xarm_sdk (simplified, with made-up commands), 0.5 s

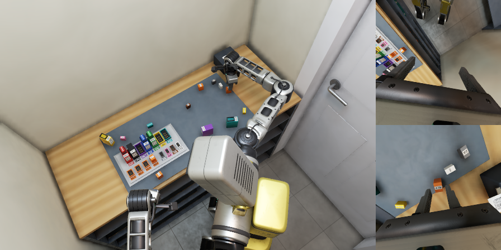R 169 -656 75, 0 0 -100, 41 -91 0, 35. L 318 126 328, 0 0 -100, 0 100 0, 110. Base. Camera 97 259 1301, 17 -45 -88, -97 -24 -6
right.set_servo_cartesian([169.5, -656.0, 75.5, 179.9, 0.2, 23.9])
right.set_gripper_position(268)
left.set_servo_cartesian([317.6, 126.0, 328.1, -179.9, 0.0, -180.0])
left.set_gripper_position(850)
base.move(0.0, 0.0, 0.0)

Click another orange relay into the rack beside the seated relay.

right.set_servo_cartesian([171.0, -656.1, 44.8, 179.7, -0.4, 21.5])
left.set_servo_cartesian([317.6, 126.0, 328.0, -180.0, -0.1, -180.0])
base.move(-0.2, 0.0, 0.0)
